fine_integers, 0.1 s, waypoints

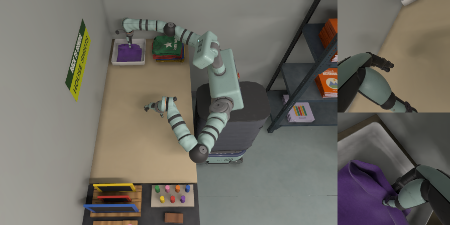R 697 -432 847, -1 46 -89, 2 -88 -47, 0, tips 13 30 106, 19 41 105, 5 42 106. L 500 191 928, -1 0 -100, -87 50 1, 81, tips 13 10 103, 18 -89 104, 3 -90 105. Base. Camera 409 914 2129, 1 -52 -86, -100 1 -1
69730,-43209,84738,-26577,-373,106,0,1289,2979,10558,1875,4140,10524,506,4208,10624,49977,19073,92839,15653,-27132,-156,8060,1290,1013,10295,1752,-8902,10425,342,-8955,10510,0,0,0

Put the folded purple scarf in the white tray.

69792,-44034,84542,-27017,-389,61,0,1469,5506,9482,1549,2607,9752,411,3320,10058,49995,19113,92821,15688,-27085,-184,8060,1282,1015,10292,1747,-8885,10477,358,-8876,10524,73,-45,-1
